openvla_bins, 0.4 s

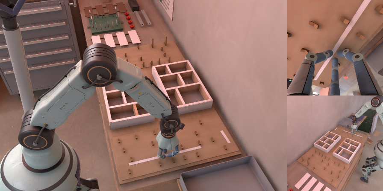R 100 255 1196, 1 70 71, 27 68 -68, 14, tips 0 -15 146, 13 8 147, -13 7 146. Base. Camera 1079, 0 -70 -72

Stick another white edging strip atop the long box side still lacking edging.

128 134 135 128 128 128 26 128 128 128 128 128 128 128 128 128 128 128 128
